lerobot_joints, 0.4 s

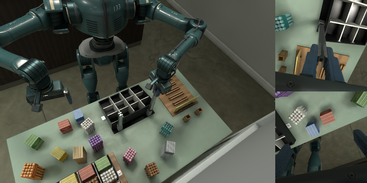R joints 96 56 -83 98 -85 102 -137, 467 -288 324, 0 0 -100, 0 -100 0, 110. L joints 93 38 -91 95 93 -91 -21, 487 166 258, 0 0 -100, -98 -21 0, 14. Torso joints 491. Base. Camera 865 -137 957, -49 26 -83, 32 94 10
{"right_j1.pos": 96.2, "right_j2.pos": 55.8, "right_j3.pos": -82.7, "right_j4.pos": 98.1, "right_j5.pos": -84.7, "right_j6.pos": 101.8, "right_j7.pos": -136.8, "right_grip.pos": 100, "left_j1.pos": 93.2, "left_j2.pos": 38.4, "left_j3.pos": -90.8, "left_j4.pos": 95.1, "left_j5.pos": 92.5, "left_j6.pos": -90.9, "left_j7.pos": -20.9, "left_grip.pos": 12, "t1.pos": 491.3, "forward.pos": 0.0, "left.pos": 0.0, "turn_left.pos": 0.0}

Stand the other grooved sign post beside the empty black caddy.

{"right_j1.pos": 96.2, "right_j2.pos": 55.8, "right_j3.pos": -82.7, "right_j4.pos": 98.1, "right_j5.pos": -84.7, "right_j6.pos": 101.8, "right_j7.pos": -136.8, "right_grip.pos": 100, "left_j1.pos": 91.0, "left_j2.pos": 38.7, "left_j3.pos": -91.6, "left_j4.pos": 95.5, "left_j5.pos": 90.6, "left_j6.pos": -89.0, "left_j7.pos": -20.8, "left_grip.pos": 7, "t1.pos": 491.3, "forward.pos": -0.1, "left.pos": -0.1, "turn_left.pos": 0.0}
